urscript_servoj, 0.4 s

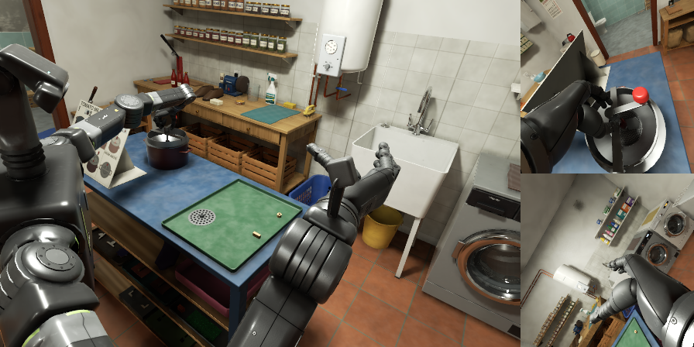R joints 53 68 -6 103 -80 42 -96, 490 -332 1398, 35 92 15, 93 -36 1, 96, tips 15 -12 123, 21 106 124, 4 106 125, -13 107 122, -28 104 102. L joints 104 53 -120 24 69 -97 115, 410 755 1050, 4 20 -98, 82 -57 -8, 33, tips 15 -23 125, 24 -71 126, 7 -71 125, -10 -41 66, -21 -39 60. Torso joints 312. Base. Camera 149 -656 1591, 43 76 -48, 89 -45 8
servoj([0.9190, 1.1928, -0.1052, 1.7891, -1.4033, 0.7332, -1.6683]) # right
rq_move(0) # right
set_thumb([0.015, -0.012, 0.123]) # right
set_index([0.021, 0.106, 0.124]) # right
set_middle([0.004, 0.106, 0.125]) # right
set_ring([-0.013, 0.107, 0.122]) # right
set_little([-0.028, 0.104, 0.102]) # right
servoj([1.8139, 0.9172, -2.0917, 0.4130, 1.2044, -1.6951, 2.0012]) # left
rq_move(166) # left
set_thumb([0.015, -0.023, 0.125]) # left
set_index([0.024, -0.071, 0.126]) # left
set_middle([0.007, -0.071, 0.125]) # left
set_ring([-0.010, -0.041, 0.066]) # left
set_little([-0.021, -0.039, 0.060]) # left
set_torso([0.312])
set_base([0.000, 0.000, 0.0000])

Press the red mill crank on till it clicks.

rq_move(203) # left
set_thumb([0.015, -0.030, 0.125]) # left
set_index([0.024, -0.062, 0.126]) # left
set_middle([0.007, -0.065, 0.125]) # left
set_base([0.000, 0.000, -0.0001])
